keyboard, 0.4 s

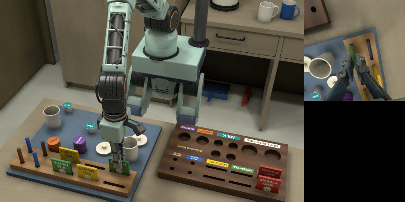R -99 874 827, 1 100 -1, -29 0 -96, 6. Base. Camera 965, 0 61 79, 100 0 0

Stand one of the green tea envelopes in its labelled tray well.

> d26 r33
